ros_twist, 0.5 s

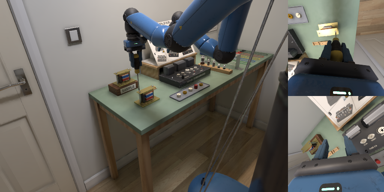R 449 -476 236, 45 -32 -83, -84 -45 -28, 50. L 530 -173 241, 0 0 -100, 78 63 0, 30. Base. Camera 211 691 538, 28 -84 -47, -96 -28 -7

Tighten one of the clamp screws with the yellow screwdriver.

right_twist: {linear: {x: 0.000, y: 0.000, z: 0.000}, angular: {x: 0.00, y: 0.00, z: 0.00}}
right_gripper: {position: 0.050}
left_twist: {linear: {x: -0.003, y: 0.004, z: 0.000}, angular: {x: 0.00, y: 0.00, z: 2.06}}
left_gripper: {position: 0.000}
cmd_vel: {linear: {x: 0.000, y: 0.000}, angular: {z: 0.000}}
